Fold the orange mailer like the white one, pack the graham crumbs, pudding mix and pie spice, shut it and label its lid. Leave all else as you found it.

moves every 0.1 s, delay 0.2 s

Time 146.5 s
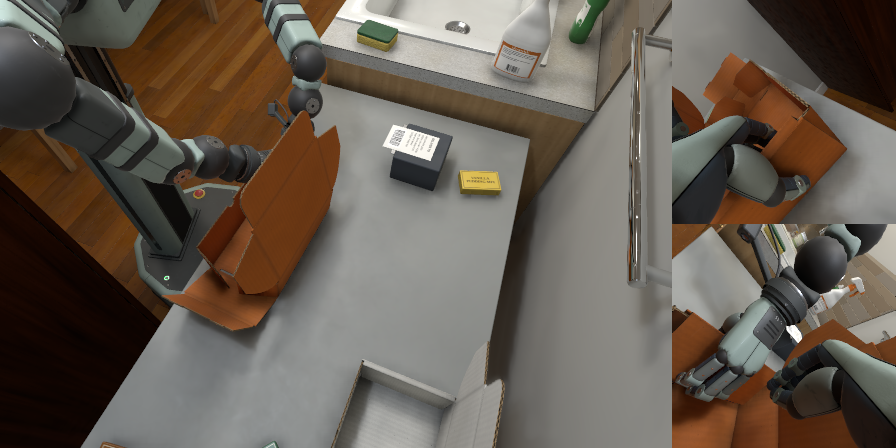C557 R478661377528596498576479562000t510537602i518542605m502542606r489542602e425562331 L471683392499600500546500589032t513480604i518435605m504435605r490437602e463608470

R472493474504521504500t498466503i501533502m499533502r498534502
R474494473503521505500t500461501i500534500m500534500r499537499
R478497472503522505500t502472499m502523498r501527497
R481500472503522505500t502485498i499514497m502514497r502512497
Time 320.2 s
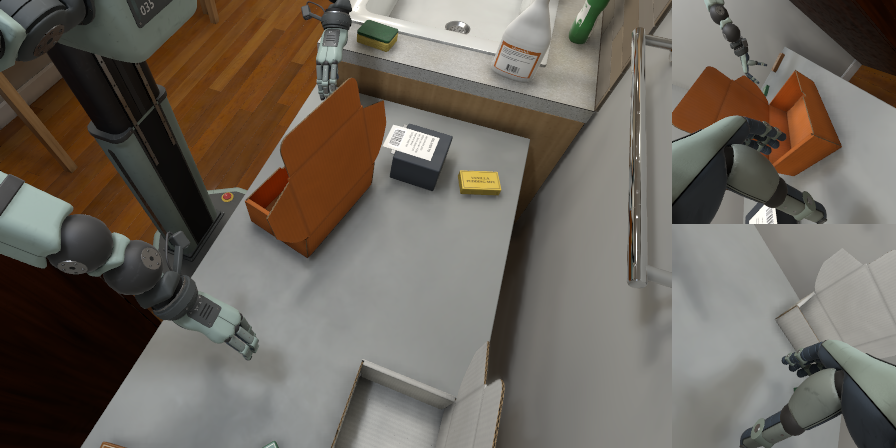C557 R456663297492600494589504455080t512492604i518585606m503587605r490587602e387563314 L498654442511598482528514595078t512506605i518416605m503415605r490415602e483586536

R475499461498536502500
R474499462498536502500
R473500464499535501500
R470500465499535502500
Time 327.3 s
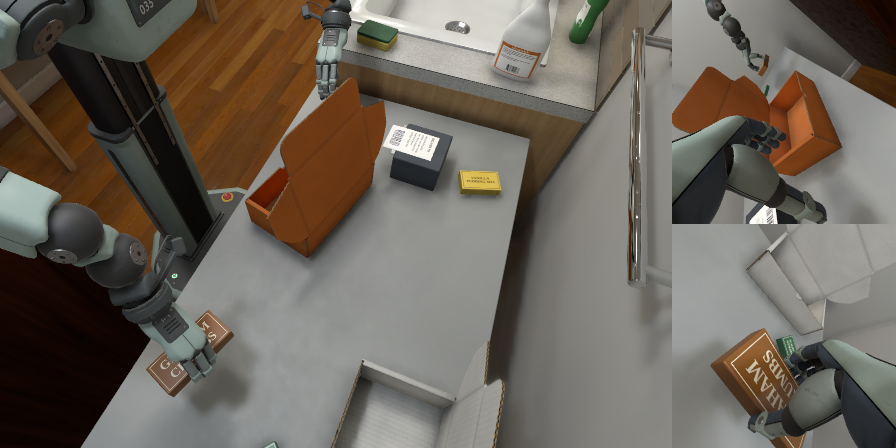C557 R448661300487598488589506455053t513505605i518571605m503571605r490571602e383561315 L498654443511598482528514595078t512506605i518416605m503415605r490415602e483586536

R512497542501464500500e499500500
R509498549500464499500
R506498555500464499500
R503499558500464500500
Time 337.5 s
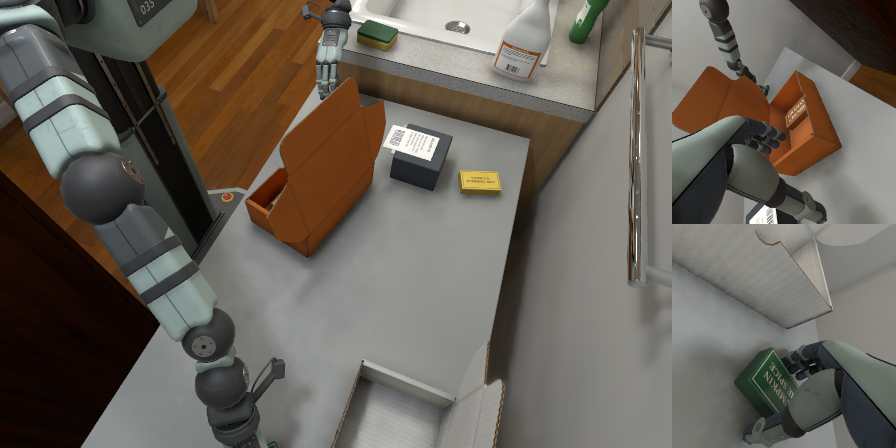C557 R472688256487599490548498412073t513496604i518582605m503582605r490582602e429600327 L498654443511598482528514595078t512506605i518416605m503415605r490415602e483586537

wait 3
Rt500505500i500496500m500497500r500497500
Rt500506500i500495500m500495500r500496500
Rt500506500i500495500r500496500
Rt500506500i500495500m500495500r500496500
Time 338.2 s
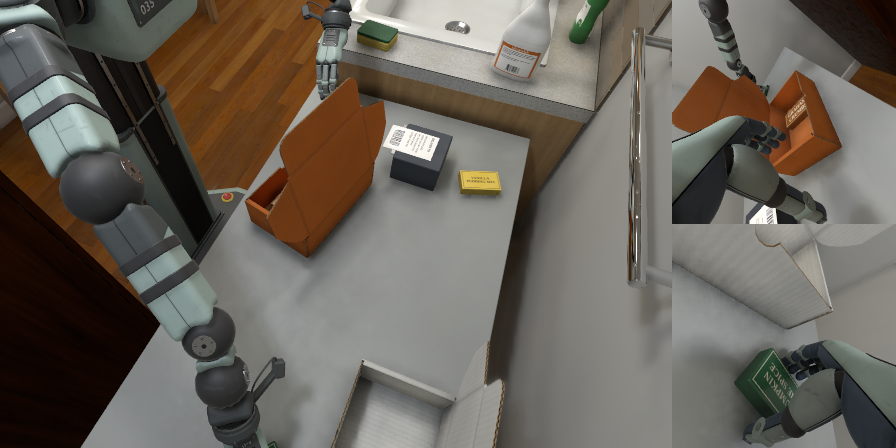C557 R472688256487599491548498412066t513500604i518579605m503580605r490580602e429600327 L498654443511598482528514595078t512506605i518416605m503415605r490415602e483586537

Rt500506500i500495500m500495500r500496500
Rt500506500i500495500m500495500r500496500
Rt500505500i500495500m500495500r500496500
Rt500505500i500495500m500495500r500496500
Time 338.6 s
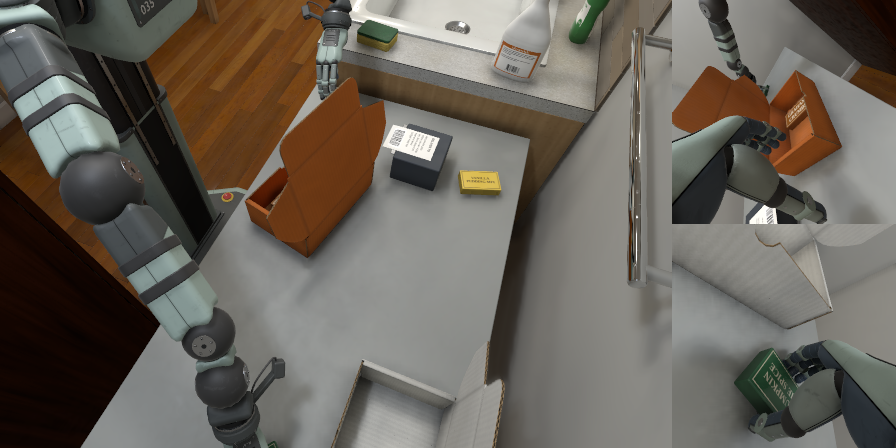C557 R472688256487599490548498412055t513506604i518574605m503574605r490576602e429600327 L498654443511598482528514595078t512506605i518416605m503415605r490415602e483586537

Rt500505500i500495500m500495500r500496500
Rt500499500i500499500m500495500r500495500
Rt500503500i500499500m500499500r500494500
Rt500508500i500497500r500494500
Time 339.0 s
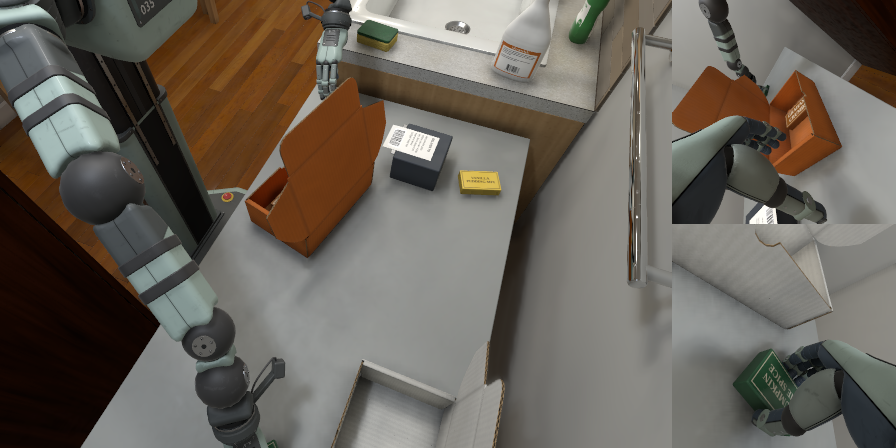C557 R472688256487599490548498412047t513509604i518569605m503569606r490570602e429600327 L498654443511598482528514595078t512506605i518416605m503415605r490415602e483586537

Rt500514499i500494500m500499500r500499500
Rr500499500
Ri500493499m500497499
hold
Rr500498499
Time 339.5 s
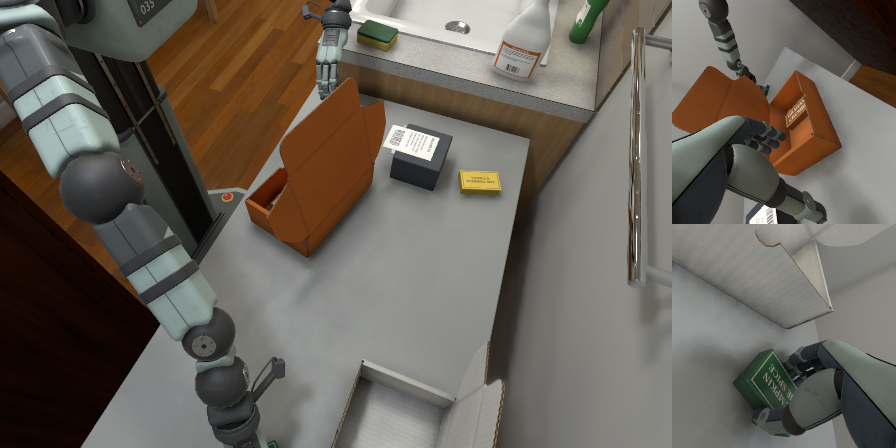C557 R472688256487599491548498412045t513511605i518569605m503569605r489569603e429600327 L498654443511598482528514595078t512506605i518416605m503415605r490415602e483586537

hold
hold
R499482501 L509499501501499499500
R498466502 L518499502503497499500
R497462505 L521499502504497499500
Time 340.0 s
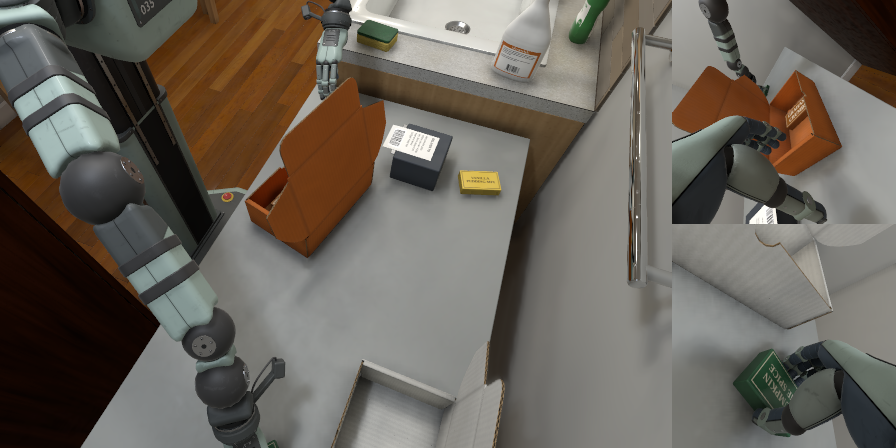C557 R472687256486599491548498412046t513510605i518569605m503569605r489569602e429596326 L498654443512598482528514595078t512506605i518416605m503415605r490415602e483586536

R497466511500499500500 L521499502503497499500
R496470524500495500500 L521498501503497499500
R493474540500492500500 L520499502504497499500
R492477550500490500500 L520499502504497499500
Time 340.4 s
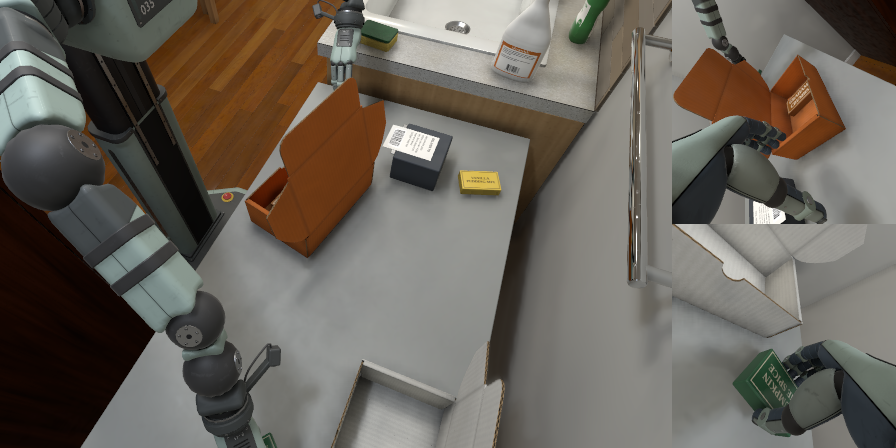C557 R471670261488599490551497414045t513510605i518568605m503569605r489569602e422576320 L509653443514598489523508597078t512506605i518416605m503415605r490415602e486585533

R492480555501489500500e475472495 L521499502503497499500
R493484557501488501500e478479497 L522499501503498499500
R495488556501488501500e485485499 L521499501504498499500
R497491558500486500500 L521499501504497499500
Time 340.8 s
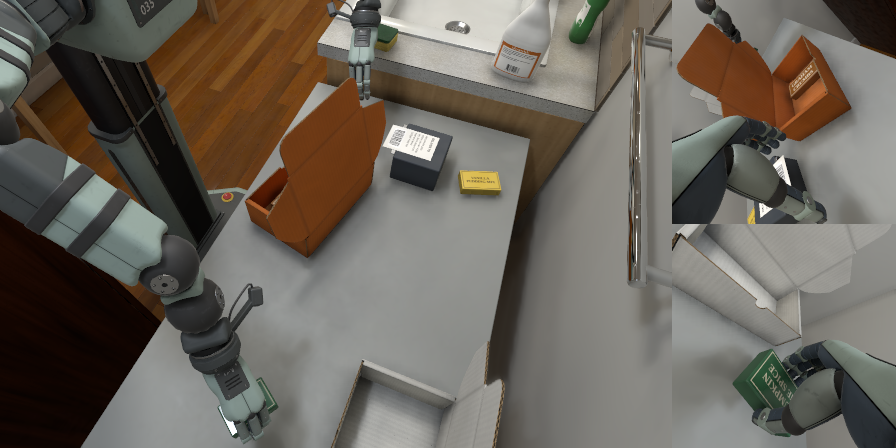C557 R468662284489599488564497424045t513510605i518568605m503569605r489569602e411562317 L519653444515599495519502598078t512506605i518416605m503415605r490415602e490584528

R497496560500484500500 L521499502503497499500
R498499562501483501500 L522499502503497498500
R498501558501483501500 L520499502504497499500
R499501537500489500500 L512499501
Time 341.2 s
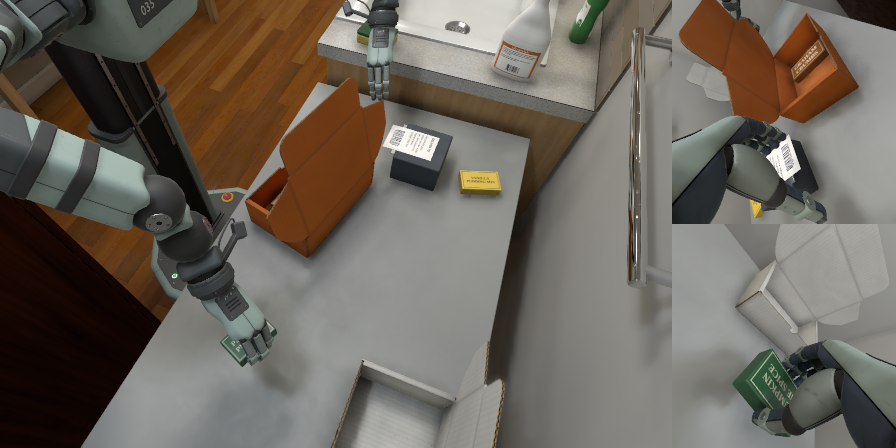C557 R467659306492599485579497438045t513510605i518568605m503569605r489569602e409557318 L528653444517599500515498599078t512506605i518416605m503415605r490415602e493582523

R499500513 L503499500
L499499500500500499500
R499499500501500500500
hold
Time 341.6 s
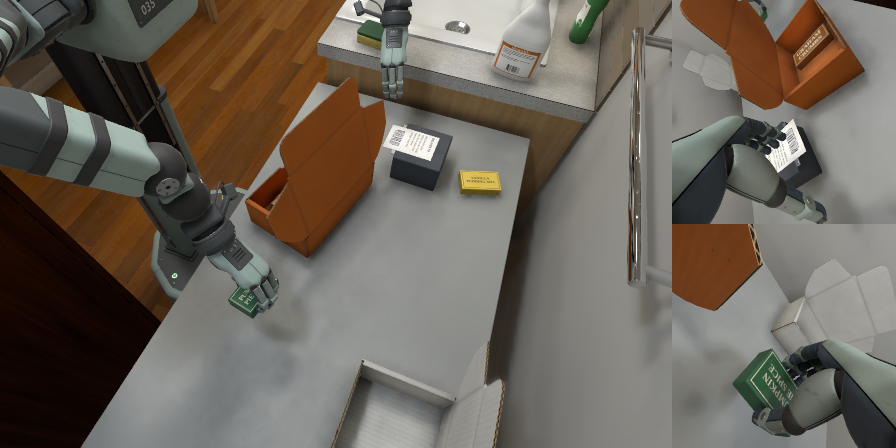C557 R467660319493599484586498449045t513510605i518568605m503569605r489569602e411557318 L533653445517598503513495599078t512506605i518416605m503415605r490415602e494582521

hold
L499500501
hold
R499500500
R499501499
L499500500
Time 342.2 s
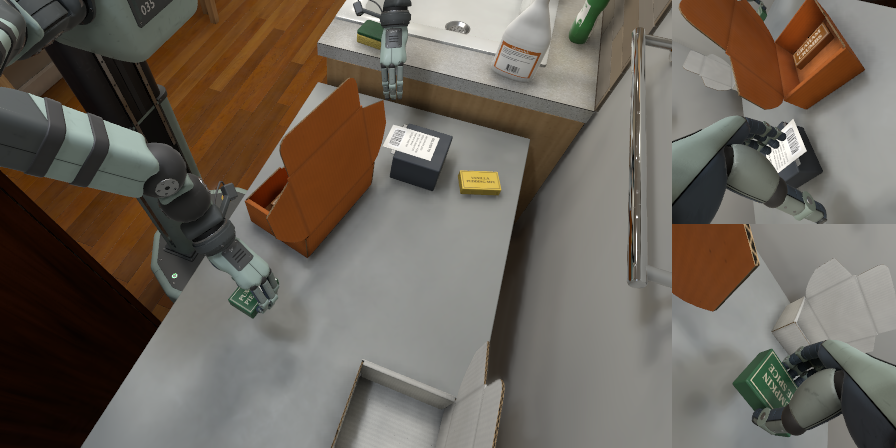C557 R467660319493599485586498449045t513510605i518568605m503569605r489569602e410557318 L532653445518598503513495599078t512506605i518416605m503415605r490415602e494582521

R499499500
hold
hold
L498499501
R500499501 L498499502 B500501499
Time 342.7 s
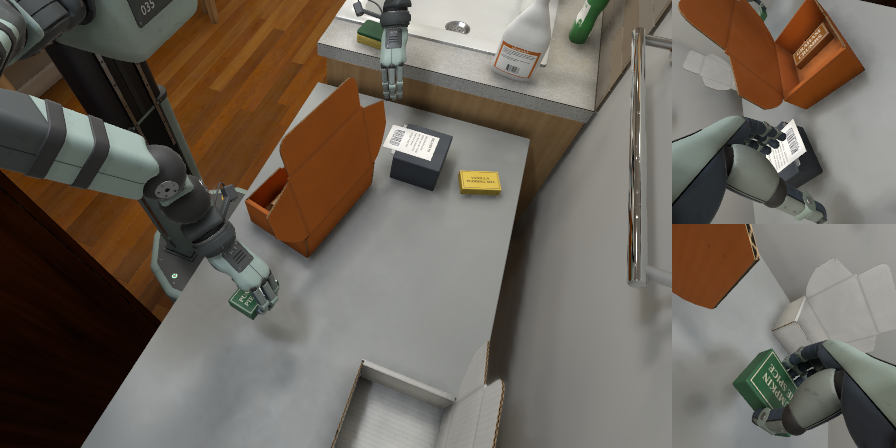C557 R467660319493599485586498449045t513510605i518568605m503569605r489569602e410557318 L532653445518598503513495599078t512506605i518416605m503415605r490415602e494582521

R502499501500499500500 L499499502500499500500 B499501497
R503499501 L500500503 B499501496
R504499501500499500500 L499499504500499500500 B499502495
R505499501500498500500 L499499505500498500500 B499503493
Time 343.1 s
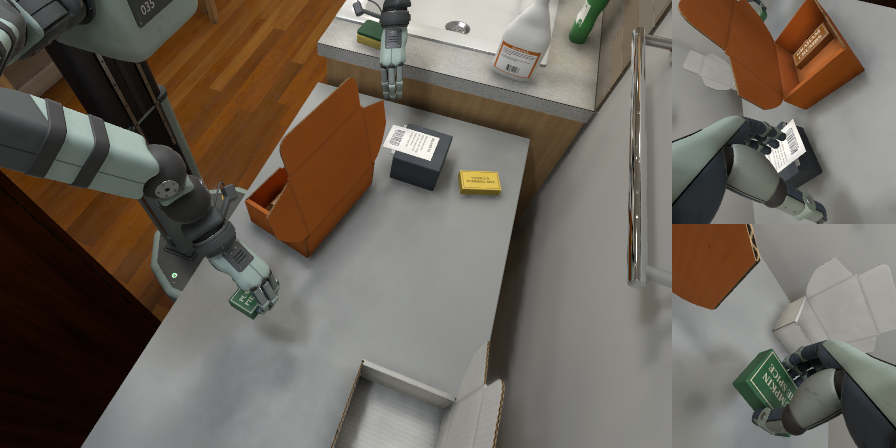C557 R467660319493599485586498449045t513510605i518568605m503569605r489569602e410557319 L532653445518598503513494599078t512506605i518416605m503415605r490415602e494582522

R507499502 L499499505 B499504491
R507499502500498500500t499512498r501498500e506503501 L499500506500498500500 B499504490
R508499502499498500500e504503500 L499500507500498500500 B498504489
R510499501500498499500e508502502 L498499507500498500500 B498504488
